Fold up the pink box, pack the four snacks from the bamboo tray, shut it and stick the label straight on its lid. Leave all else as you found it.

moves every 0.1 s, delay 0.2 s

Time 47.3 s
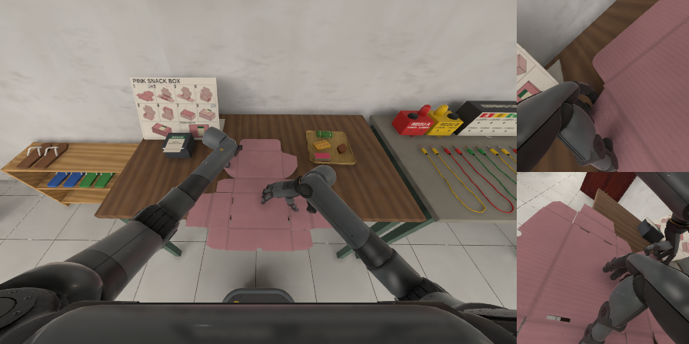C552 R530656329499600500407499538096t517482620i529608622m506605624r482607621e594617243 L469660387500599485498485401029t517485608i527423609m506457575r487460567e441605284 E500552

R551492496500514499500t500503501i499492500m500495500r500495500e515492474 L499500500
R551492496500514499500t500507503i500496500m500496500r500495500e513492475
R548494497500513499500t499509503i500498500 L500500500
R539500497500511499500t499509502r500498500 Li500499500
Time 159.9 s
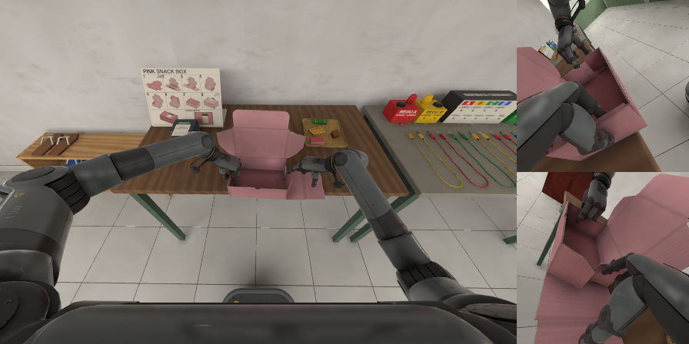C551 R547651358482598511417479551071t517487622i529606623m506544575r487540567e594614256 L477651356503600501400503498003t516472624i524452623m506455560r486457556e405575290 E500552

R517502499
R530501494
R533500491
R528501482
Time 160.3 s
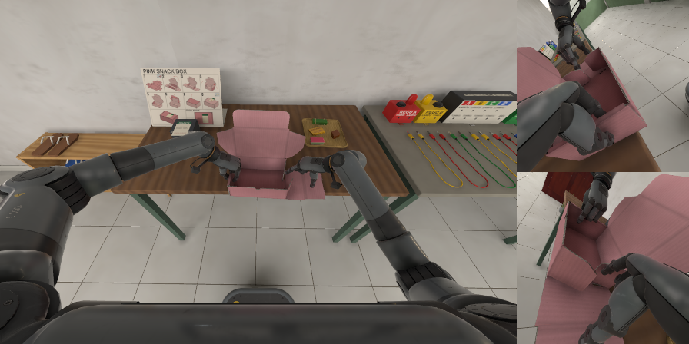C551 R551651357482598511417479552071t517487622i529606623m506544575r487540567e595614255 L477651356503600501400503498003t516472624i524452623m506455560r486457556e405575290 E500552

R518502473
R503501469
R490501472
R480502489
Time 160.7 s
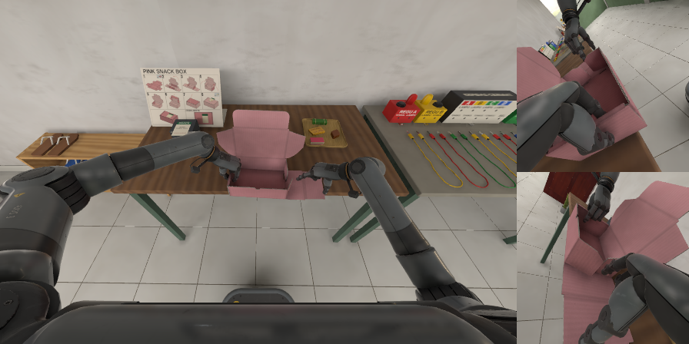C551 R559651348482598511417479552071t517487622i529606623m506544575r487540567e600613247 L477651356503600501400503498003t516472624i524452623m506455560r486457556e405575290 E500552

R475502507
R472501514
R471501510
R474501503e488507505
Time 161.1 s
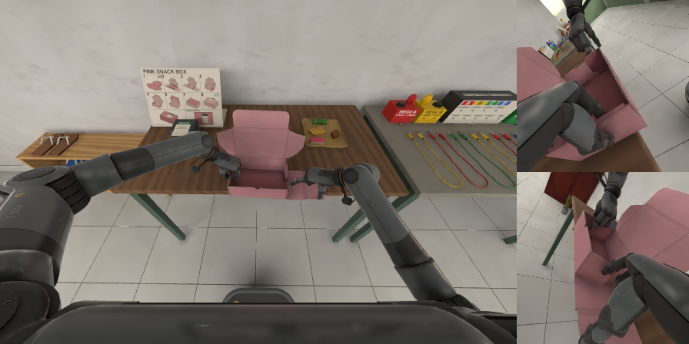C552 R549651345482598511417479552071t517487622i529605623m506544575r487540567e598615243 L477651356503600501400503498003t516472624i524452623m506455560r486457556e405575290 E500552

R481501500
R500502501
R519502503500500501500
R535500498501502502500
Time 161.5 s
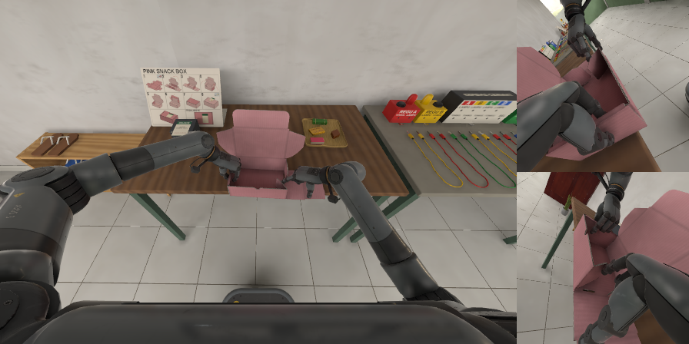C551 R542650345483598511417479552071t517487622i529605623m506544575r487540567e595617245 L478651356503600501400503498003t516472624i524452623m506455560r486457556e405575290 E500552

R543498490503504504500
R546496482505506507500
R545498477506508510500e503498454
R535507471508508512500
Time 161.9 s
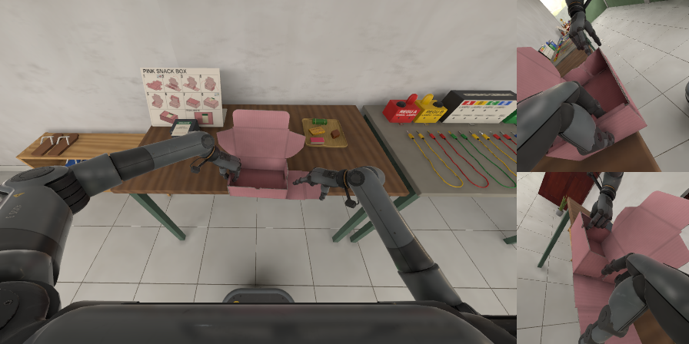C552 R556649342479597515420474554071t517487622i529606623m506544575r487540567e599615239 L477651356503600501400503498003t516472624i524452623m506455560r486457556e405574290 E500552

R522518468510507514500
R512524467512505514500
R507527468512504514500
R505526471511504513500
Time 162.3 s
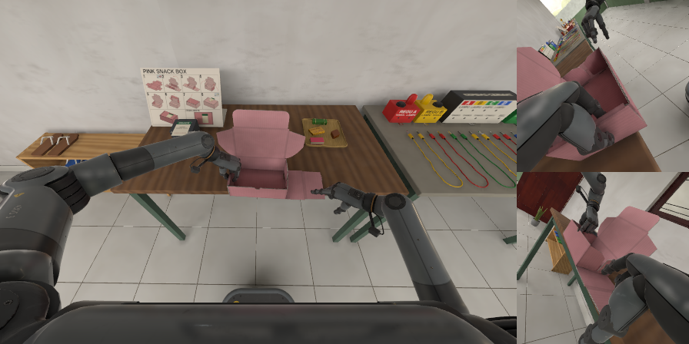C551 R569653329464588531433452557071t517487622i529606623m506544575r487540567e597615218 L477651356503600501400503498003t516472624i524452623m506455560r486457556e405575290 E500552

R504522476509504511500
R502513486505502506500
hold
R500502502
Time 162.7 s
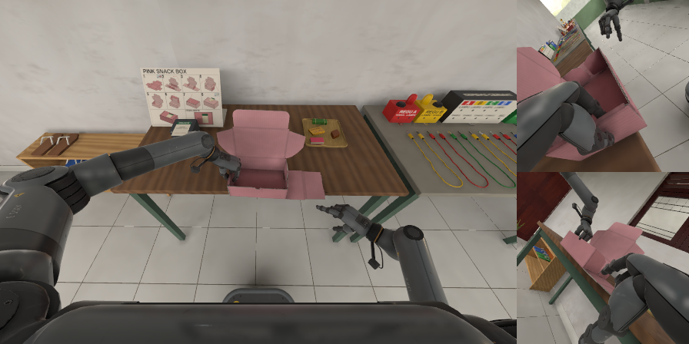C551 R571662317452574547447433551071t517487622i529606623m506544575r487540567e584617205 L477651356503600501400503498003t516472624i524452623m506455560r486457556e405575290 E500552

hold
hold
hold
R499501502
R499500502
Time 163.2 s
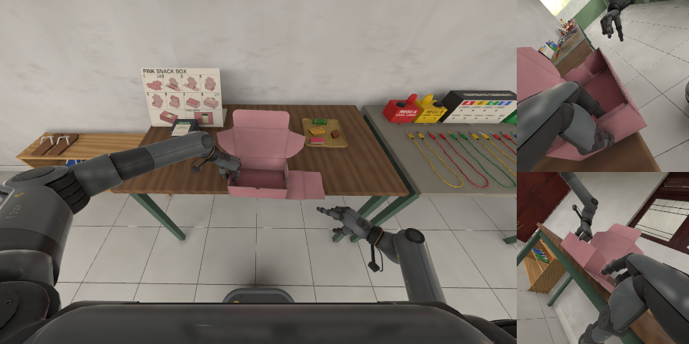C551 R571662316452574546446433551071t517487622i529606623m506544575r487540567e584617205 L477651356503600501400503498003t516472624i524452623m506455560r486457556e405575290 E500552

hold
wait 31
R497514506502503502500
R495527510504506504500
R494536514505508505500
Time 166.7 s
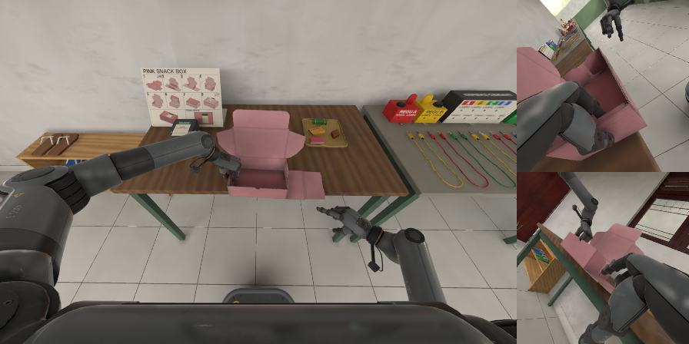C551 R571662316452574546446433551071t517487622i529606623m506544575r487540567e584617205 L477651356503600501400503498003t516472624i524452623m506455560r486457556e405575290 E500552

R494538517506508505500e486511523
R495529522504506504500e498508525
R498516527502504502500e503506525
R501505529e505504523
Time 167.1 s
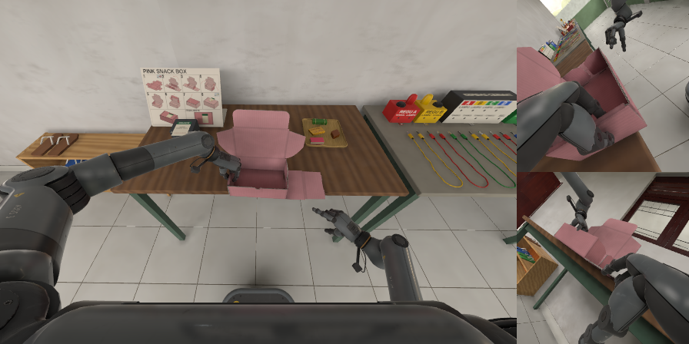C551 R569675322452567557457425551071t517487622i529606623m506544575r487540567e577622212 L478651356503600501400503498003t516472624i524452623m506455560r486457556e405575290 E500552

R502497526
R503487517499498499500
R502479508498497499500
R500473506496494496500
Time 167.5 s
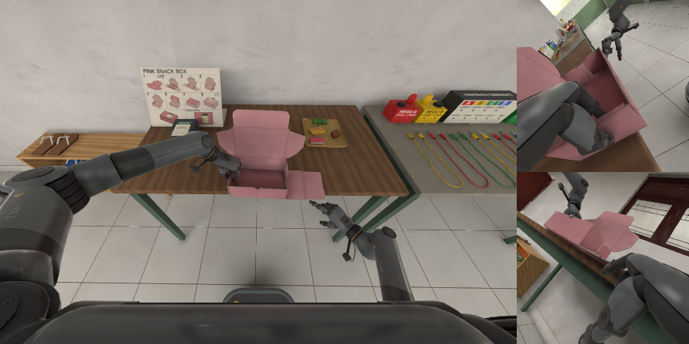C552 R568678333452564560460423550071t517487622i529606623m506544575r487540567e579623222 L477651356503600501400503498003t516472624i524452623m506455560r486457556e405575290 E500552

R498471508494491493500
R497472510492488492500
R497472511491487491500
R495472512490487489500
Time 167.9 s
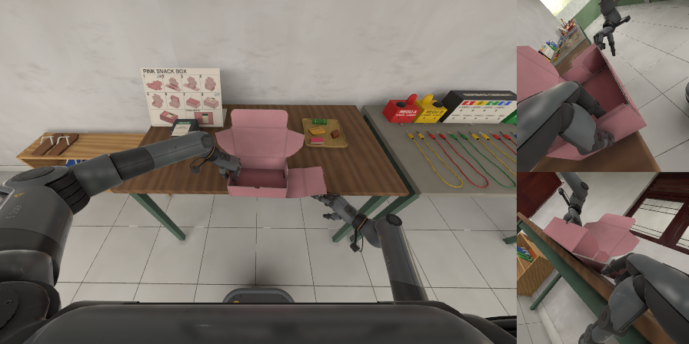C551 R569667335451570552451429550071t517487622i529605624m506544575r487540567e586621221 L477651356503600501400503498002t516472624i524452623m506455560r486457556e405575290 E500552

R492472513490487489500
R489473515490488488500
R486473516491489487500
R482474515492491487500
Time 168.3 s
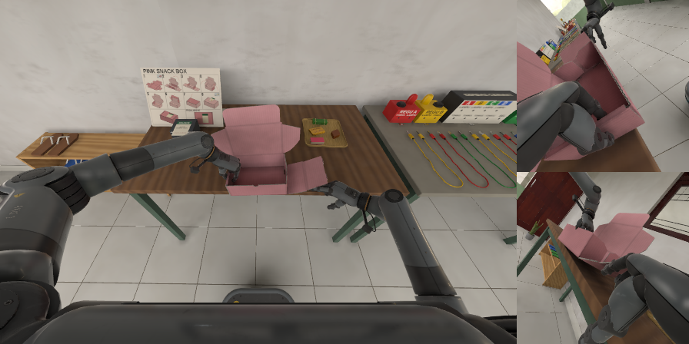C552 R566654339456584530430446547071t517487622i529605623m506544575r487540567e602614230 L477653356503600501400503498003t516472624i524452623m506455562r486457556e405575290 E500552

R480476514492493487500
R477480514493495488500
R476483514494497488500
R475487512494498489500
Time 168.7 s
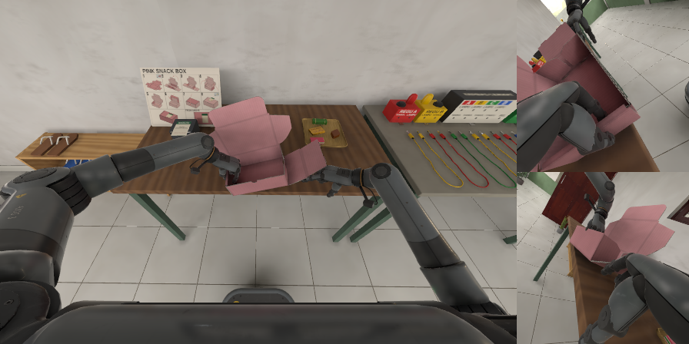C552 R560644344468593516417464543070t517487622i529605624m506544575r487540567e607609240 L477653356504600501400504497003t516472624i524451623m506455564r486457556e405575289 E500552

R475489511495499490500
R475493509496498492500
R475497508497497494500
R475502508498495495500i501506498
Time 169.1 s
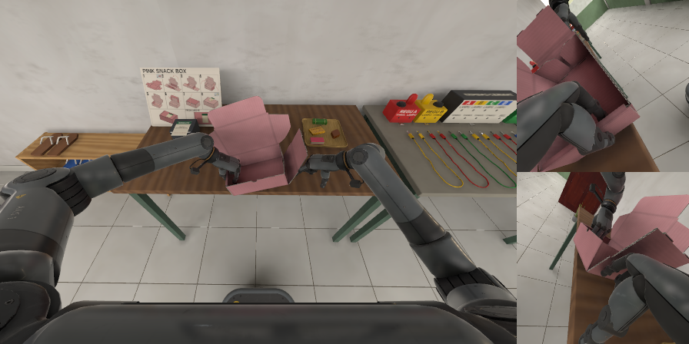C552 R551638348484598507411483542069t517487622i529601625m506544575r487540567e607605253 L477653356504600500400504497003t517472624i524451623m506455564r486457556e405575289 E500552

R476507508498493496500
R477514507498490496500 L499508498
R478517506498489496500
R483513504498493498500i503524495
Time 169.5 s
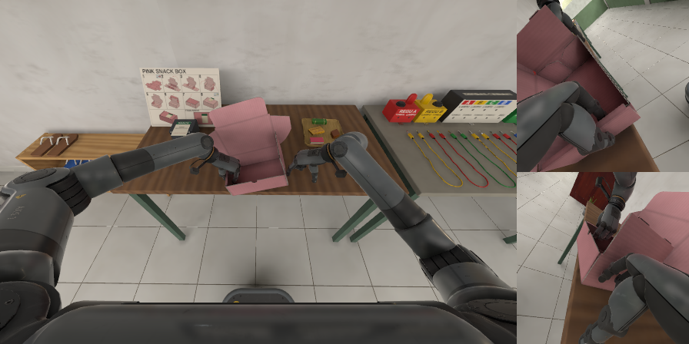C552 R541638352494600503407493535060t517487622i527584627m506544575r487540567e602604266 L476653356503600501400503497004t516474624i523453623m506455564r486457556e404575289 E500552

R489506501499497500500i503527494
Ri503529493
R493502498i503530493 L509502498t503478495
Ri503529493
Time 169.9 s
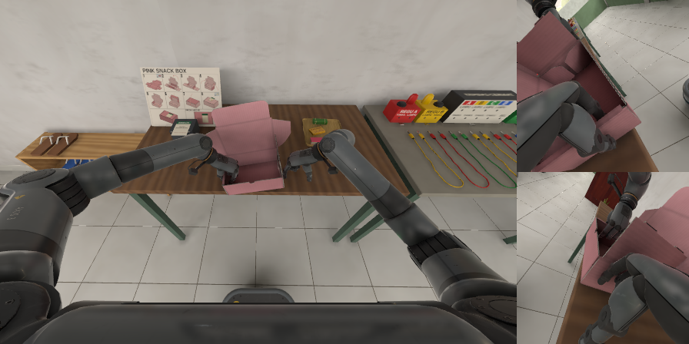C552 R539642353497600500404497527060t517487622i527582627m506544575r487540567e601603268 L475655355503600500400503497006t515479625i523457621m506455564r486457556e405575288 E500552

Ri503529493
hold
Ri503530492
Ri503530492
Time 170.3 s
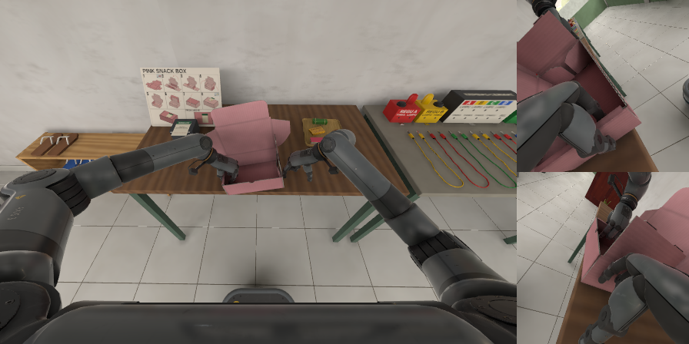C552 R539642353497600501404497527061t517487622i527586626m506544575r487540567e601603268 L475655356502600500400502497007t515480625i523458621m506455564r486457556e404576289 E500552

hold
Ri503531491
R490503499500500501500
Ri503532491
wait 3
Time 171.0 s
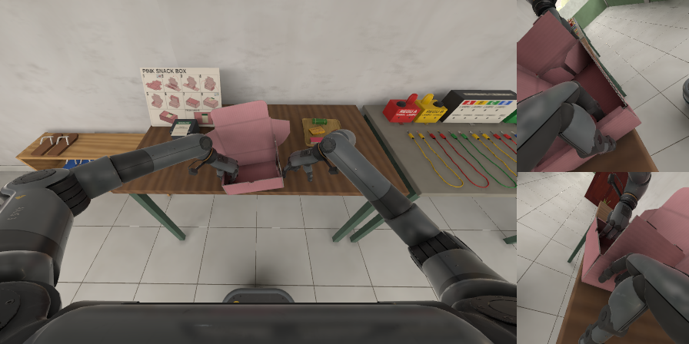C552 R540642353497600501404497527062t517487622i527587626m506544575r487540567e601603268 L474655356502600500400503497007t515480625i523458621m506455564r486457556e404576289 E500552

hold
hold
Ri503532490
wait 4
Ri503531491
hold
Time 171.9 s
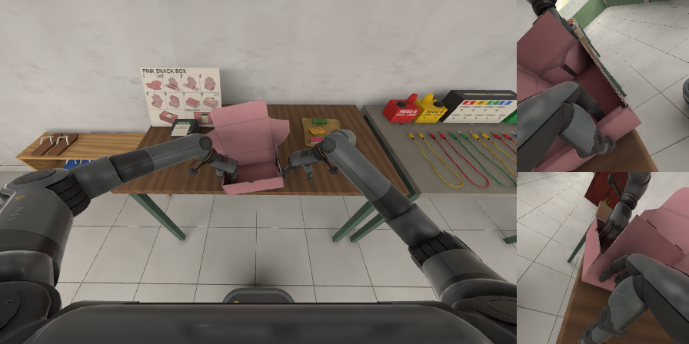C552 R540642353497600501404497527062t517487622i527588626m506544575r487540567e601603268 L474655356503600500400503497007t515480625i523458621m506455564r486457556e404576289 E500552

hold
Ri503530491
hold
Ri503530492
hold
Ri503529492
hold
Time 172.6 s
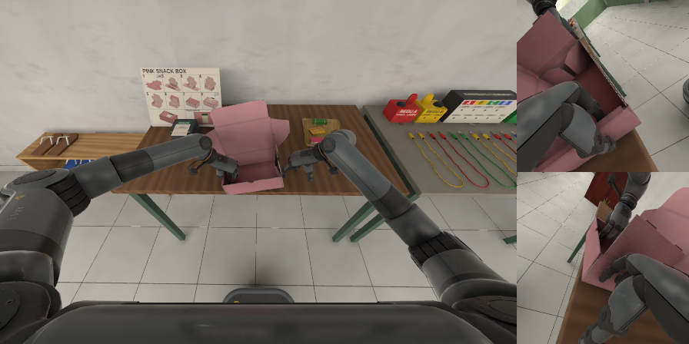C552 R540642353497600501404497527062t517487622i527588626m506544575r487540567e601603268 L474655356503600500400503497007t515480625i523458621m506455564r486457556e404576289 E500552

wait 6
Ri503530491
hold
hold
R490503498i503530492
hold
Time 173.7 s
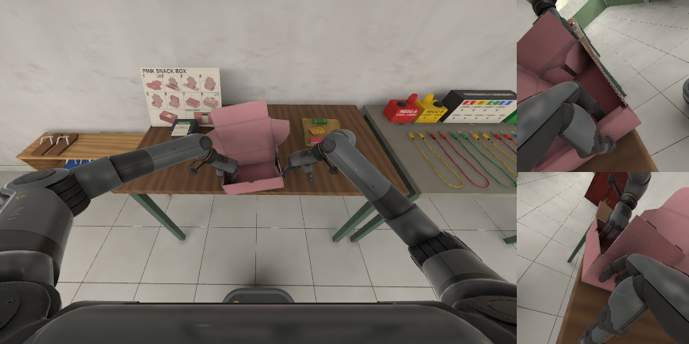C552 R540642353497600501404497527062t517487622i527587626m506544575r487540567e601603268 L474655356502600500400503497007t515480625i523458620m506455564r486457556e404576289 E500552

Ri503529492
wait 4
Ri503528492
hold
hold
hold
Ri503528493
hold
hold
hold
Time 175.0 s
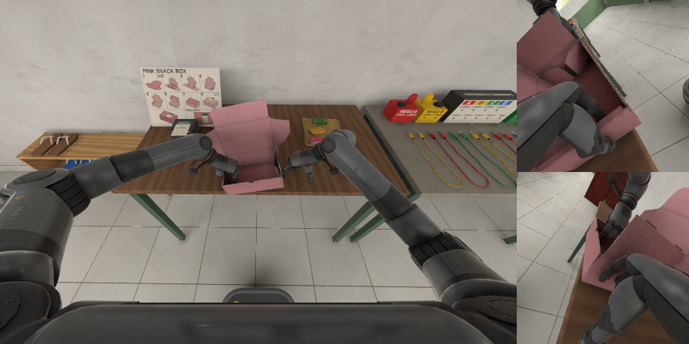C552 R540642353497600501404497527062t517487622i527588626m506544575r487540567e601603268 L474655356503600500400503497007t515480625i523458620m506455564r486457556e404576289 E500552

hold
hold
Ri503529492
hold
hold
hold
hold
Ri503530491
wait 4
Ri503529492
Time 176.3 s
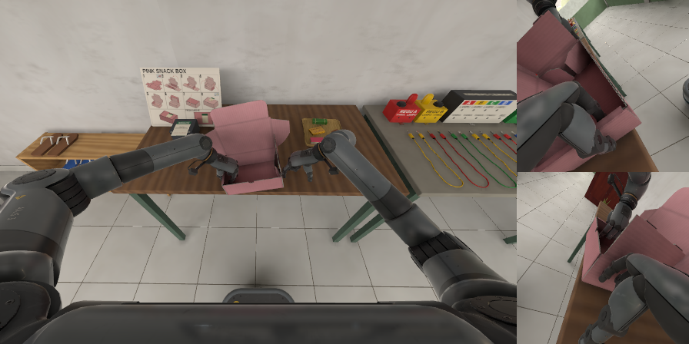C552 R540642353497600501404497527062t517487622i527588626m506544575r487540567e601603268 L474655356503600500400503497007t515480625i523458620m506455564r486457556e404576289 E500552

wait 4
R491503499
R496505499i503528492
R501508498500500502500
R505509498i503526493
R508509498500500502500i502523494
R509508498500501502500i502519495
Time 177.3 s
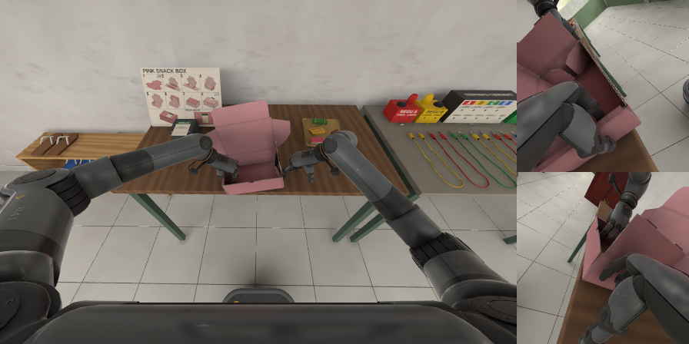C552 R542643352496600501404496528065t517487622i528593625m506544575r487540567e602603266 L475655355503600500400503497007t515480625i523458621m506455564r486457556e405576289 E500552

R510509498500501503500i501513496
R511511497501502504500i501509497 Li500503498
R513512496502503505500i501505499 Lt503480496
R514514495502504506500i500501500
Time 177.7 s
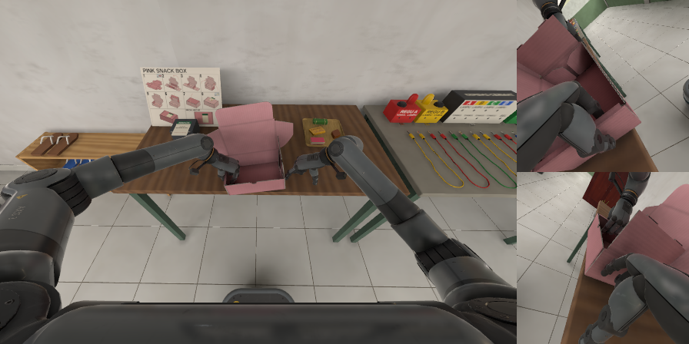C552 R547646352493600502404493529070t517487622i529604623m506544575r487540567e604604263 L476655355503600500400503498005t515477624i523456621m506455564r486457556e405576289 E500552

R516515494502504507500i500497501 Li500505498
R517515494504505509500i500495502 Lt502482496i499506497
R519514493505507511500i500497502 L501502499t502484496i499508496
R520511491506508513500i500500501
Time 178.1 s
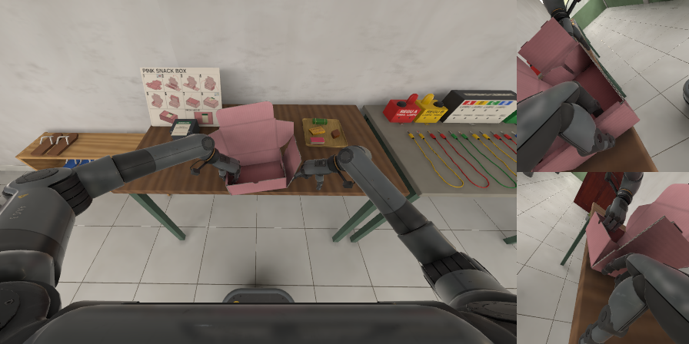C552 R553652350484599506407483534070t517487622i529605623m506544575r487540567e605607254 L477654355503600500400503498004t516475624i523454622m506455564r486457556e405576289 E500552

R520509490507508515500i500502500
R520507489508508515500
R520507489508508514500
R519507490508508514500
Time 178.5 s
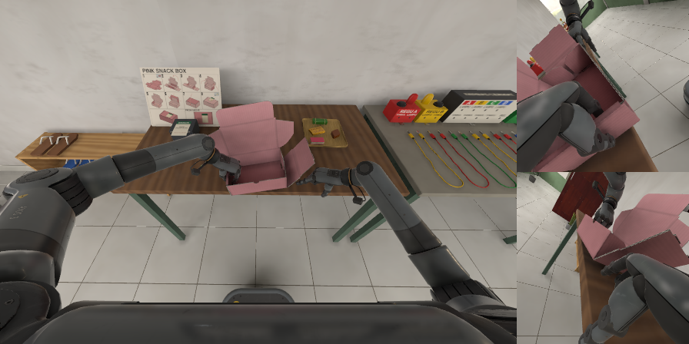C552 R559656347468594516416465541070t517487622i529604624m506544575r487540567e605610245 L477654355503600500400503498004t516475624i523455622m506455564r486457556e405576289 E500552

R517507491507508513500
R511505495504505508500
hold
hold
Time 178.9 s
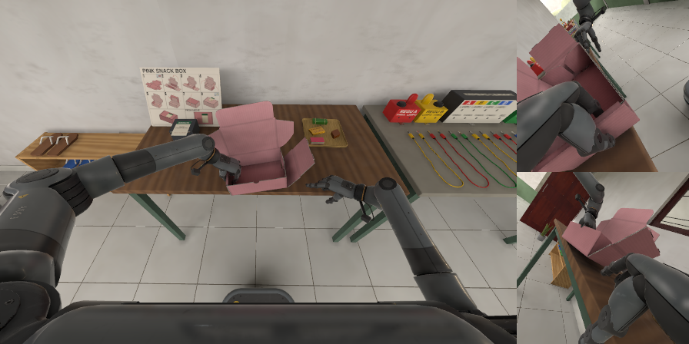C552 R567658343453583531431444545070t517487622i529604624m506544575r487540567e601614234 L477654355503600500400503498004t516475624i523455622m506455564r486457556e405576289 E500552

R500500500
hold
hold
R500499499
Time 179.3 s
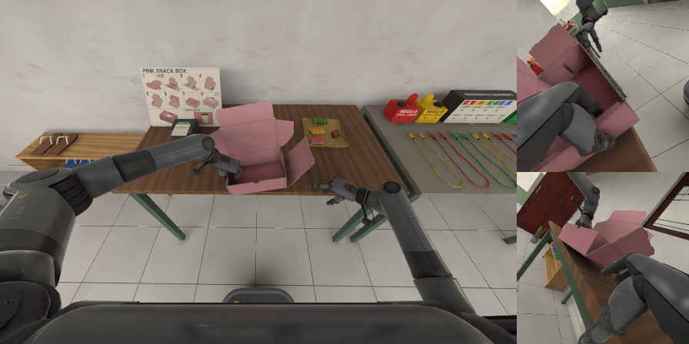C552 R568659343451581532432442545070t517487622i529604624m506544575r487540567e600614234 L477655355503600500400503498004t516475624i523455622m506455564r486457556e405576289 E500552

R500499498
R500499499
hold
hold
hold
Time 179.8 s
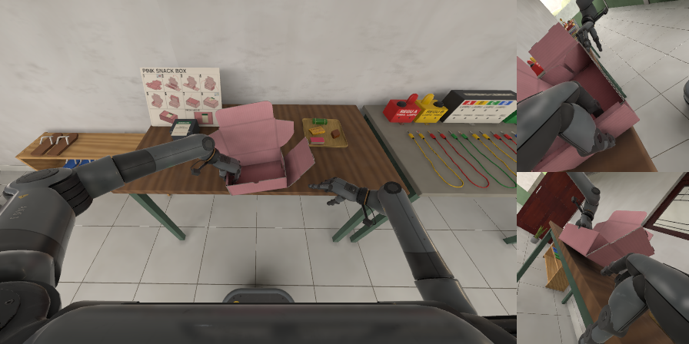C552 R568658342451581532432442545070t517487622i529604624m506544575r487540567e600614233 L477655355503600500400503498004t516475624i523455622m506455564r486457556e405576289 E500552

hold
hold
hold
hold
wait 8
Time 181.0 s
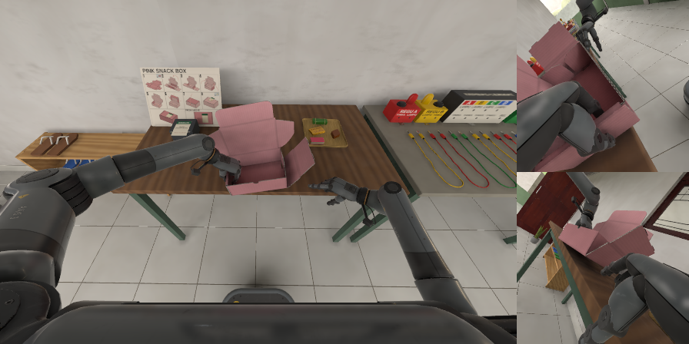C552 R568658342451581532432442545070t517487622i529604624m506544575r487540567e600614233 L477655355503600500400503498004t516475624i523455622m506455564r486457556e405576289 E500552

hold
Lt501484496i499509495
hold
hold
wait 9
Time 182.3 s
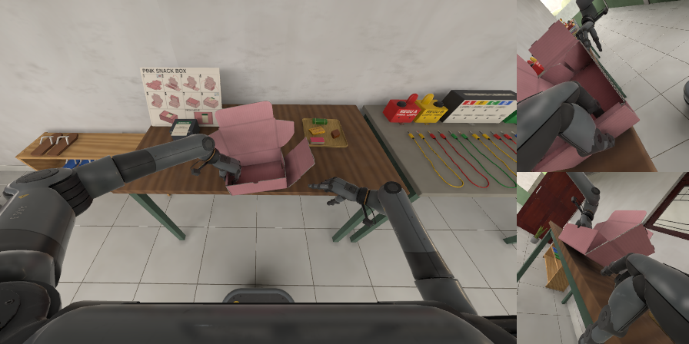C552 R568658342451581532432442545070t517487622i529604624m506544575r487540567e600614233 L477655355503600500400503498004t515475624i523455622m506455564r486457556e405576289 E500552

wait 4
L499500500t501490498i500505497
L498499501500499500500t500498500i500501500
L498499501t500501500i500499500
L498499501500499499500t500501500i500499500
L498498501500498499500t500501500i500498500
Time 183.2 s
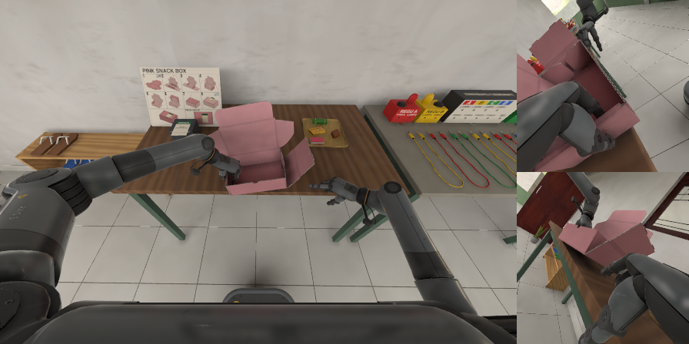C552 R568658342451581532432442545070t517487622i529604624m506544575r487540567e600614233 L477654355503600500400503497007t515477625i523454622m506455564r486457556e405576289 E500552

L497496501t500501499i500497500
L498493501501498500500t500502499i501488501m500500502r500501503
L498490502t501503498i502482502m500502505r500502506
L498488501500498500500t501502499i501484502m500503507r500502508
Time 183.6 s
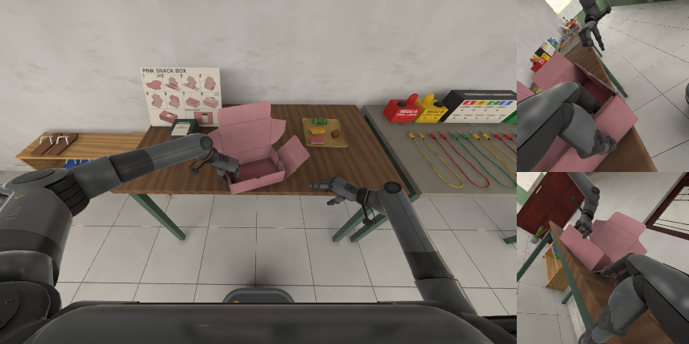C552 R568658342451581532432442545070t517487622i529604624m506544575r487540567e600614233 L476653355504600500400503495012t516481624i524451622m506455564r486457556e404575288 E500552

L498488501t501500500i501490502m500500508r500501506
L498490502500498500500t500497500r500500504
L499493501t500495500
L499496501500499500500t500495500i500499500r500500502
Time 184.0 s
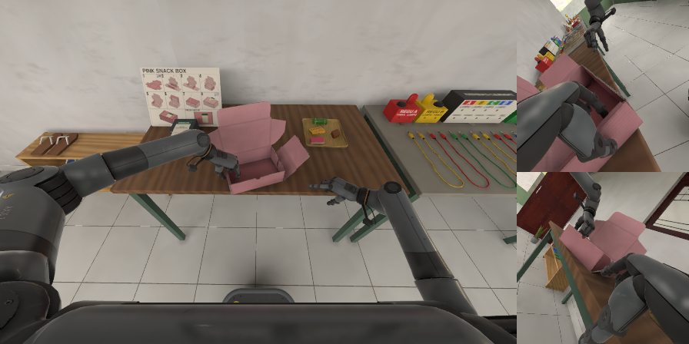C552 R568658342451581532432442545070t517487622i529604624m506544575r487540567e600614233 L475648356503600500400503492021t517482623i525432625m506456574r487459565e402572287 E500552

L499499500
hold
hold
Lt500499500
L500500500
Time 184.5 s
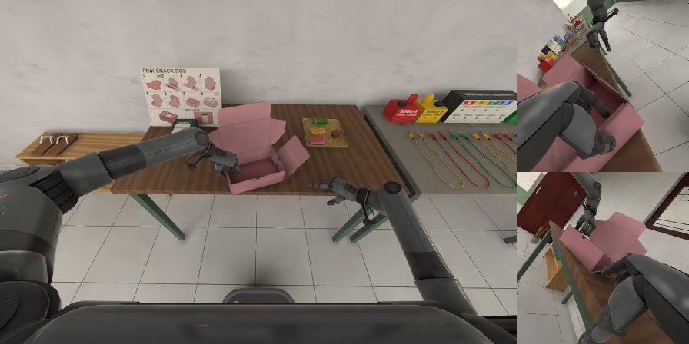C552 R568658342451581532432442545070t517487622i529604624m506544575r487540567e600614233 L475647356503600500400503491018t517477623i525431625m506456574r487459567e402572287 E500552

L500499499t500499500
L500498498
hold
L500500499
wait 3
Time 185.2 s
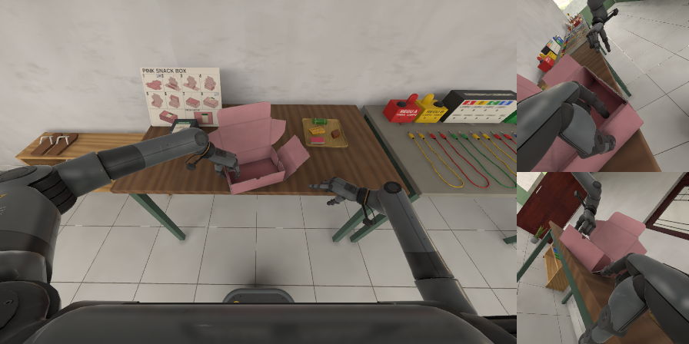C552 R568658342451581532432442545070t517487622i529604624m506544575r487540567e600614233 L475647356503600500400503491017t517477623i525431625m506456574r487459567e401572287 E500552

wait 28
L497500501500493500500
L493500502500487499500
L491501502500484499500
L492501502500484500500
L495504501500489500500e494494496
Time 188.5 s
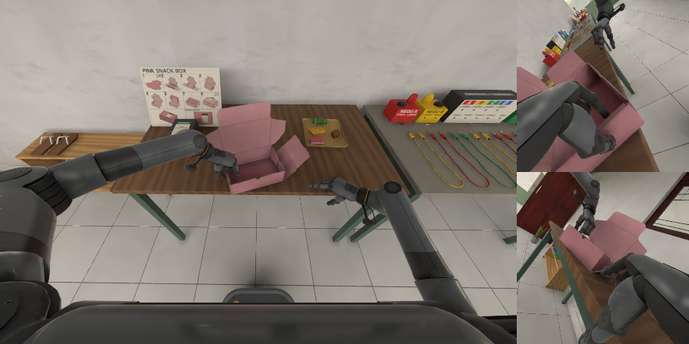C552 R568658342451581532432442545070t517487622i529604624m506544575r487540567e600614233 L473647356504600501402504479017t517477623i525431625m506456574r487459567e398571284 E500552

L497507500500495500500
L498505500
Lm500500501
hold
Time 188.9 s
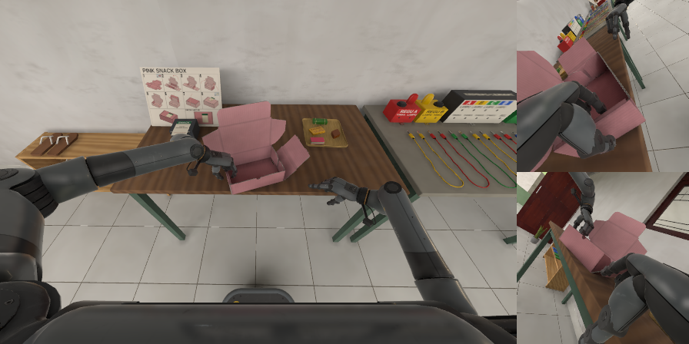C552 R568658342451581532432442545070t517487622i529604624m506544575r487540567e600614233 L471648357504600501406504466017t517477623i525431625m506456574r487459567e397569283 E500552

L499503500m500501502
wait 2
Lt500498500i500502500m500500502
Lt500496500i500505500m500500501
Lt500496500
Lt500496500i500505500
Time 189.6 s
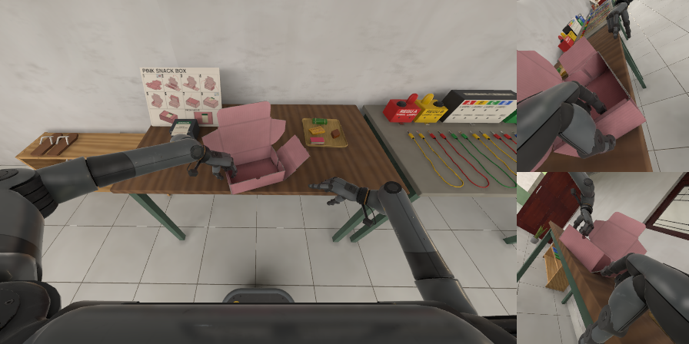C552 R568658342451581532432442545070t517487622i529604624m506544575r487540567e600614233 L471648357504600502406504466014t517475623i525433625m506457574r487459567e397569283 E500552

Lt500496500i500505500
Li500505500
Lt500496500i500505500
Lt500496500i500501500
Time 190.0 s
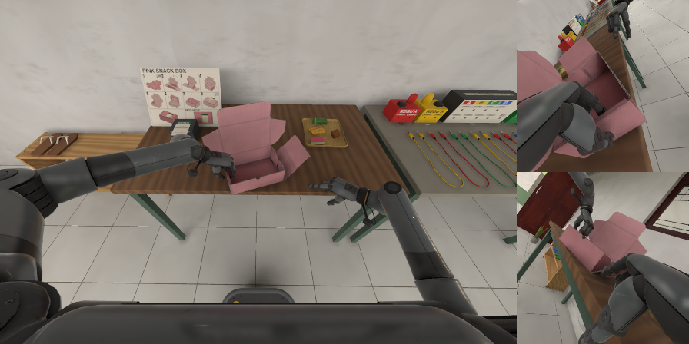C552 R568658342451581532432442545070t517487622i529604624m506544575r487540567e600614233 L471648357504600502406504466006t517470623i525439625m506457574r487459567e397569283 E500552

Lt500496500
Lt500496500
Lt500496500
Lt500496500
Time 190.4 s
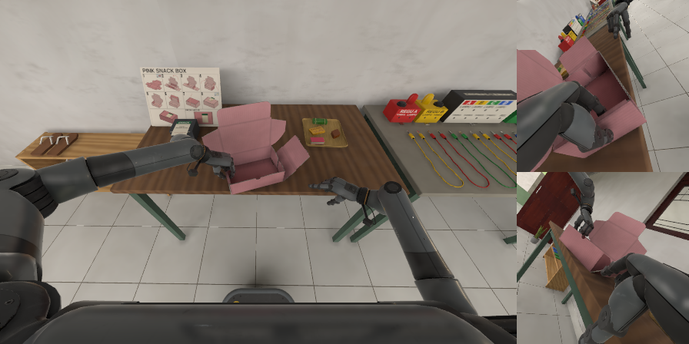C552 R568658342451581532432442545070t517487622i529604624m506544575r487540567e600614233 L471648357504600502406504465001t517465623i525440625m506457573r487459567e397569283 E500552

L499504499t500499500i500502500
L499506500t500496499i499507498m500499501r500500499
L500509500t501490496i499513495m500499498r500500497
L500511500t502485494i499516493m500500497
L499512499i499513494m500500497r500500497
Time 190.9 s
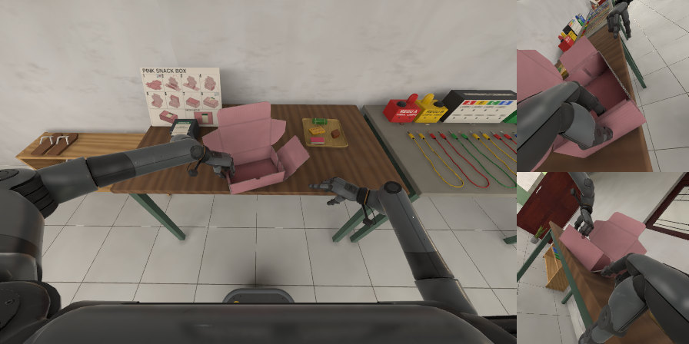C552 R568658342451581532432442545070t517487622i529604624m506544575r487540567e600614233 L471648357504600502406504465000t517464624i525441625m506457573r487459567e397570284 E500552

L499513499i499512495m500500497r500500497
L499513499i499511496m500500497r500500497
L499514499i499512495m500500497r500500497
L499514499
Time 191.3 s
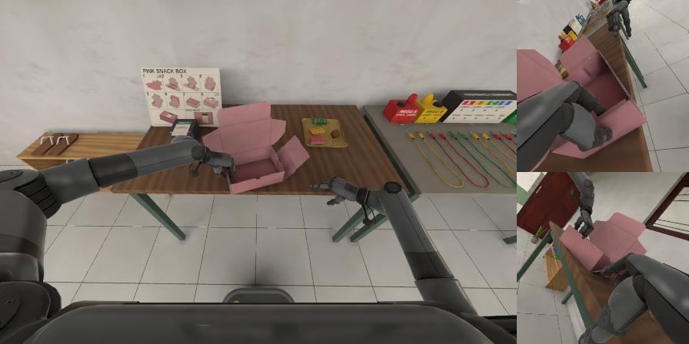C552 R568658343451581532432442545070t517487622i529604624m506544575r487540567e600614234 L471649358504600502406504465000t517464623i524444623m506455567r487459562e397570284 E500552

L499514499t502485495m500500498r500499497
L498515499
L498515499
L498515499i499511496r500499498
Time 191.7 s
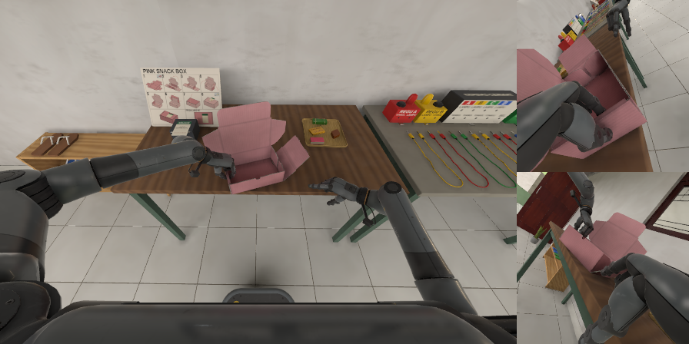C552 R568658343451581532432442545070t517487622i529604624m506544575r487540567e600614234 L471650358504600502406504465000t517465623i524445623m506454565r487459559e397571285 E500552

hold
L498516499
hold
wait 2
L498516499
